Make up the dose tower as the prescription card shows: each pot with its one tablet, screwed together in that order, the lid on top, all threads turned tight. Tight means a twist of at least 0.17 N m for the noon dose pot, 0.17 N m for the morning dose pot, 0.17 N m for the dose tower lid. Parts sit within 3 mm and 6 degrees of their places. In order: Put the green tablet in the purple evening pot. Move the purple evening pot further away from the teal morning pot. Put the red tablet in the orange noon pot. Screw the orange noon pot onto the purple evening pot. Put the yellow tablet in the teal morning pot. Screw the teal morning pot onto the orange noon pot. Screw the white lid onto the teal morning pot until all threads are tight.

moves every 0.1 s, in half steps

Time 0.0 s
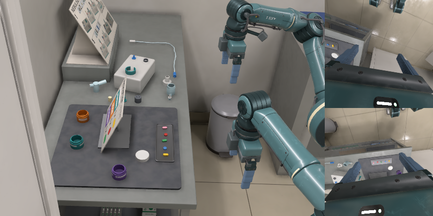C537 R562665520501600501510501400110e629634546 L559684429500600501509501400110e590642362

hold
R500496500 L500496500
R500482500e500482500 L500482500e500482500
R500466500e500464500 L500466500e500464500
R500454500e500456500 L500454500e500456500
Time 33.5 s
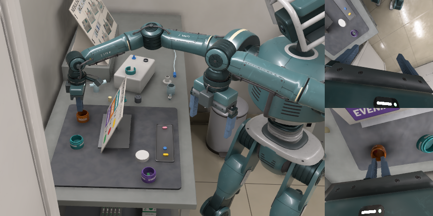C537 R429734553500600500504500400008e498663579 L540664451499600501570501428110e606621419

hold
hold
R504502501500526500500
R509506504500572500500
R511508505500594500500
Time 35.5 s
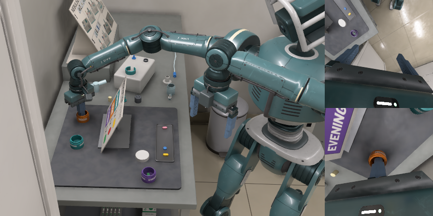C537 R430742553501600500433501426000e497666576 L540664451499600501570501428110e606622419

R502488500
R505472505
R504462509
R496464509
R492474508
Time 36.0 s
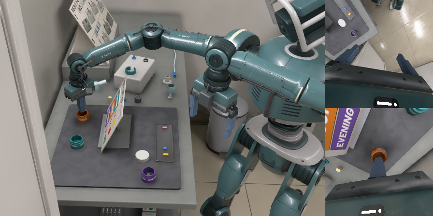C537 R430736554501600500433500426000e498663579 L540664451499600501570501428110e606622419

hold
R500498502
hold
hold
R502502499500500500540
R503504497500500502540
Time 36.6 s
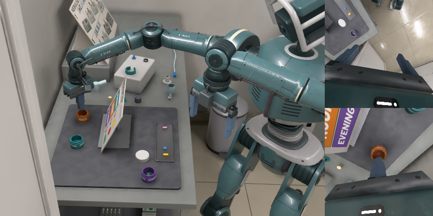C537 R430734554501600500433501426002e498663579 L540664451499600501570501428110e606621419

R503506497501500502540
R505506497502500500540
R503508497500500500540
R502508499500500500534
R502508499
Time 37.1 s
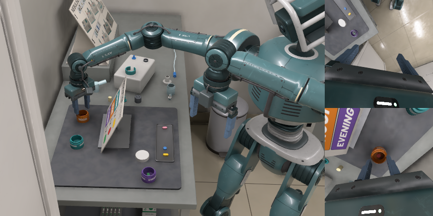C537 R431736554500600501433500426047e498663580 L540664451499600501570501428110e606622419

R500508498
R500508498
R500510498
R500524500
R500536500
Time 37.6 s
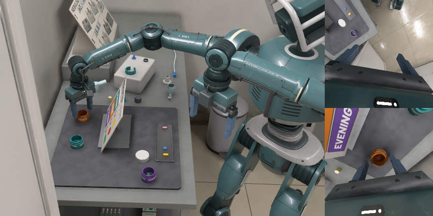C537 R431740553500600501433501426063e498665579 L540664451499600501570501428110e606621419

R500534500
R500524500
R500512500
hold
hold
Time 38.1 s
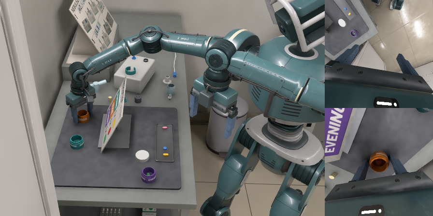C537 R431745553500600501433500426063e498667578 L540664451499600501570501428110e606621419

R500500500500500500478
hold
hold
hold
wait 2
R500498500
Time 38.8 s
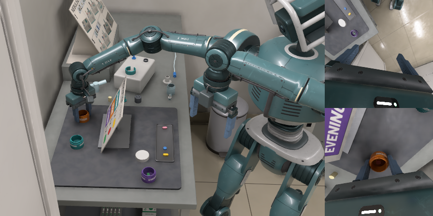C537 R431745553500600501433500426049e498667578 L540664451499600501570501428110e606622419

R500488500
R499476496500498500500
R499466473500486500500
R497460446500472500500
R499460415500456500500
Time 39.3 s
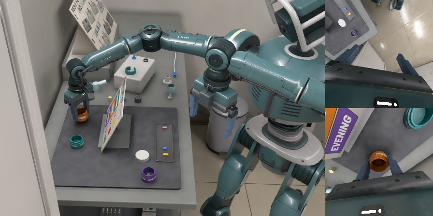C537 R431738548500600500441500419049e497664576 L540664451499600501570501428110e606622419

R505462392500442500500
R515466384500436500500
R525470385500436500500e488484449
R536476385498436500500e492484452
R545480390498436500500e493484455
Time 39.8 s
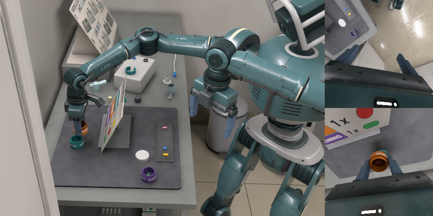C537 R437729514500600500502500400049e493661563 L540664451499600501570501428110e606621418

R556484395500436500500e495488462
R567486399500436500500
R578490406500436500500
R586496415500436500500
R594500423500436500500
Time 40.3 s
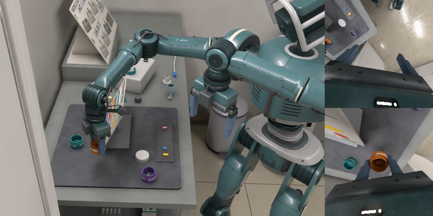C537 R458727488499600500560500420049e493658554 L540664451499600501570501428110e606621419

R600504431500436498500
R606506442500438498500
R611510452500438498500e501496482
R610516464500436500500e501496482
R606520473500438500500e501500482
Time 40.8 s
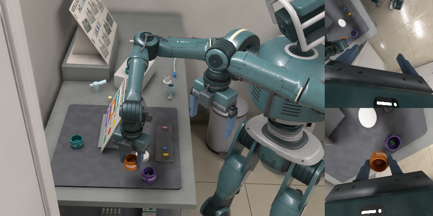C537 R487729475500600500595500468049e493658548 L540664451499600501570501428110e606621419

R584522484500450498500
R558520492500464498500
R530514497500480498500
hold
R500500500
hold
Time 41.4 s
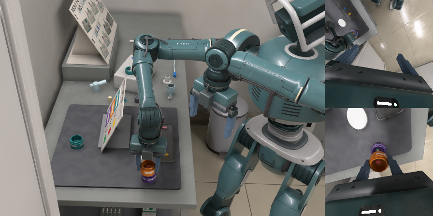C537 R498733473501600500600499491049e493659545 L540664451499600501570501428110e606621419

R500500502
R501504511498500501500
R504510517
R504516517498500501500
R501518511
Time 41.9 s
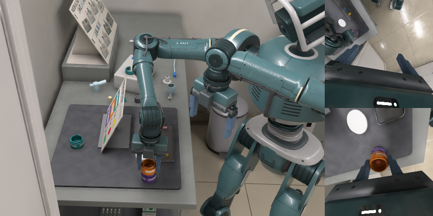C537 R499735476500600498600500491049e493660548 L540664451499600501570501428110e606621419

R501516504
R502516500
R500514500
R500512500500504500500
R500512500500526500500
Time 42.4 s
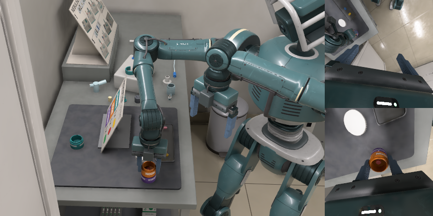C537 R499738476500600498599500487049e492661549 L540664451499600501570501428110e606621419

R500512502500552500500
R500512502500582500500
R500512502500606500500e499504496
R500510502500616500500e501500494
R500510502500618498500e499502496
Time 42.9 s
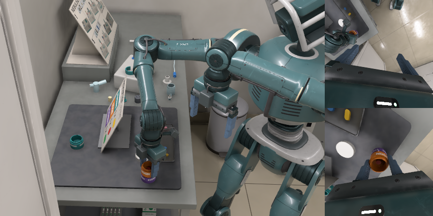C537 R499738476498600499554500416049e492661548 L540664451499600501570501428110e606621419

R500510502500620498500e501506496
R500510502500620500500e500506498
R500510502498620500500e500506498
R501510502498620500500e500506500
R501510502498620500500e500506498
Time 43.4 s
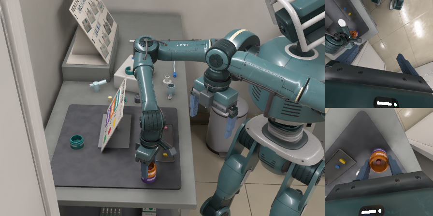C537 R499738477499600501448500415049e492662547 L540664451499600501570501428110e606622419

R502510500499618498500
R502510500499618498500
R501510502500620500500
R501510502500620500500
R501510502499620498490e500504500
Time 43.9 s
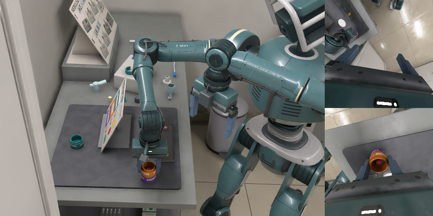C537 R499738477500600501400500508049e492664548 L540664451499600501570501428110e606622419

R502510500499620498500
R502510500500620500500
R502510500500620498500
R502510500499620498500e500502502
R500510502498620500500
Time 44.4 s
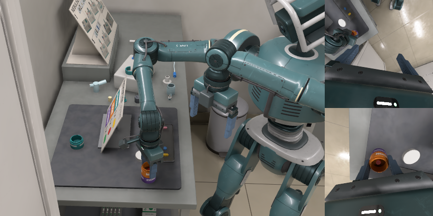C537 R499739476501600500464501593049e492664548 L540664451499600501570501428110e606622419

R500510502498618500500
R500510500499618498500
R502510500499620498500
R502510500499620498500e500500500
R501510502499616498500e500500498
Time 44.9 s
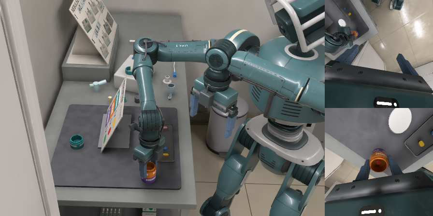C537 R499739476500600498567501574049e492664549 L540664451499600501569501428110e606622419

R500510502500596498500
R501510502500568500500
R502510500500538500500
hold
hold
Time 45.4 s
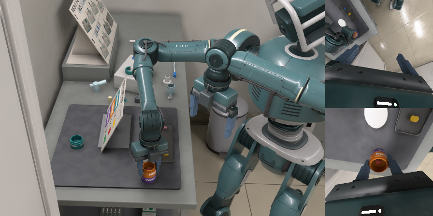C537 R499739476500600499592501539049e493665549 L540664451499600501570501428110e606622419

R501510502498500500511
hold
R500506500
hold
R500496498500498500500
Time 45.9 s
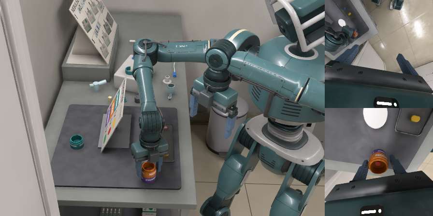C537 R499740477500600498592501539060e493665549 L540664451499600501570501428110e606622419

R500486500500488500500
R500476500500474500500
R500464500500456500500
R503458505502444500500
R516464527502440500500
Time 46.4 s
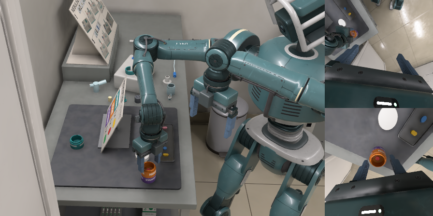C537 R500732478500600499572501570060e492662550 L540664450499600501570501428110e606621419

R532474554502440500500
R545486575500440500500
R554498588500440500500
R552516586502440500500e514502576
R545532574502442500500e514506559
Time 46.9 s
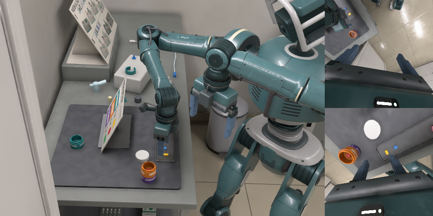C537 R513731499500600499522501598060e495661569 L540664451499600501569501428110e606621419

R527540546502452500500e510510534
R512542519502466499500
R503528505500482498500
R500510500500494500500
hold
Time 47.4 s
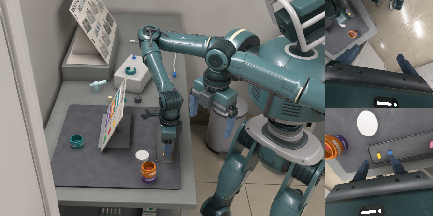C537 R515738503501600499500501600060e496664573 L540664451499600501570501428110e606621419

hold
R498504500500500500461
R498506500
R498508501
R498510501502502500500
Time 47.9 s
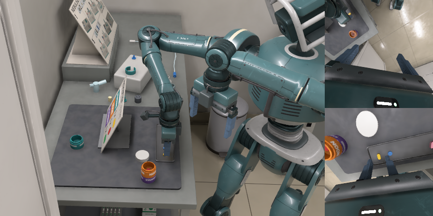C537 R515739503500600500500500600031e496664573 L540664451499600501570501428110e606621419

R498510501
R498510500
R498512500
R500514500
R500516500
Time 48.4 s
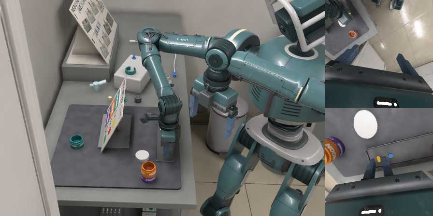C537 R514742503500600501501499600021e496665572 L540664451499600501570501428110e606621419

R500516500
R500510500
R500504500
hold
hold
R500500500500500500487
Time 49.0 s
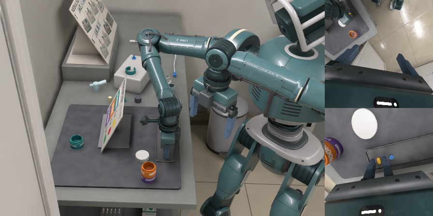C537 R514745503500600500501500600021e495666571 L540664451499600501570501428110e606621419

hold
hold
hold
R500498500
R500488500500500500497
R499474498500498500500
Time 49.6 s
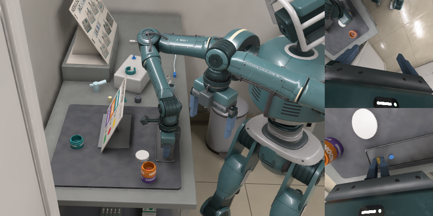C537 R514744503500600500501500600009e496666572 L540664451499600501570501428110e606621419

R496456484500488500500
R488442466500474500500
R467442442500458500500
R443448424500446500500e489472439 Le500500500
R417460429500440500500e491474446
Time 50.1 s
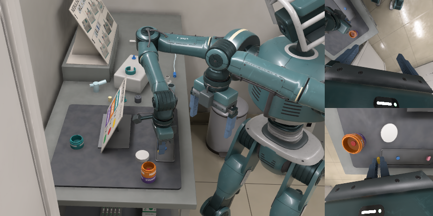C537 R507730491500600500471500596009e494660563 L540664451499600501570501428110e606621419

R397472451500440500500
R385486481500440500500
R379496504500438500500
R382502526500438500500
R384506542500438502500
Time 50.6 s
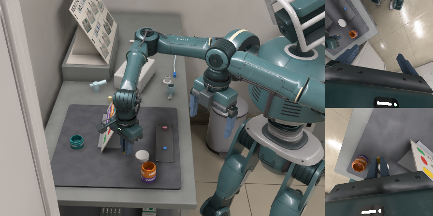C537 R477726487501600500424501565009e493659559 L540664451499600501570501428110e606622419

R387510556500440502500
R391512563500440502500
R398514569500438500500
R401514572500438500500e501506504
R406516575500438502500e500506500
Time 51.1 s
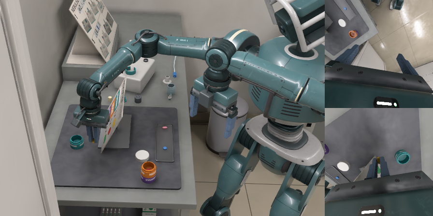C537 R447729504501600500401501514009e493662561 L540664451499600501569501428110e606621419

R413518575500440502500
R435520562500452500500
R456518542502466500500
R478510521501480502500
hold
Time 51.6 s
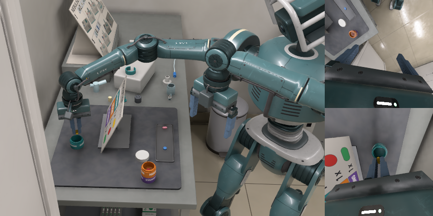C537 R432734518501600500403501475009e493665558 L540664451499600501570501428110e606622419

hold
hold
hold
hold
R498506491
R498514483
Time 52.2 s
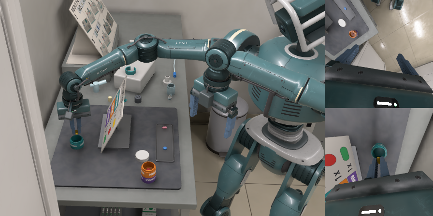C537 R431734517500600500403500475009e493665558 L540664451499600501570501428110e606621419

R498520483
R498522491
R501526496
R500530500
R500528500
